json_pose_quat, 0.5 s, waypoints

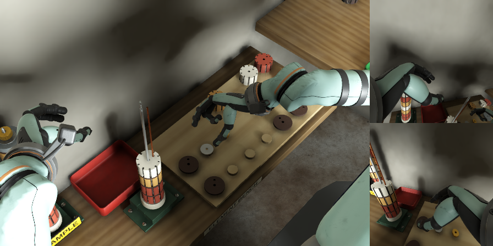R 434 -78 143, 6 64 -76, 99 -10 0, 34, tips 13 7 105, 13 71 106, 6 36 61. L 469 181 381, 8 -81 -57, -100 -9 -1, 40, tips 13 -13 104, 18 -65 105, 4 -66 105. Base. Camera 32 378 949, 44 -43 -79, -71 -70 -2
{"right": {"position": [0.434, -0.078, 0.143], "rotation": [0.232, -0.698, -0.629, -0.253], "gripper": 0.034, "thumb": [0.013, 0.007, 0.105], "index": [0.013, 0.071, 0.106], "middle": [0.006, 0.036, 0.061]}, "left": {"position": [0.469, 0.181, 0.381], "rotation": [0.308, 0.654, -0.599, 0.343], "gripper": 0.040, "thumb": [0.013, -0.013, 0.104], "index": [0.018, -0.065, 0.105], "middle": [0.004, -0.066, 0.105]}, "base": [0.000, 0.000, 0.000]}

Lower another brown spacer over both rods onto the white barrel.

{"right": {"position": [0.392, -0.260, 0.092], "rotation": [0.189, -0.787, -0.512, -0.288], "gripper": 0.035, "index": [0.013, 0.072, 0.106], "middle": [0.006, 0.036, 0.062]}, "left": {"position": [0.469, 0.180, 0.381], "thumb": [0.012, -0.013, 0.104]}}
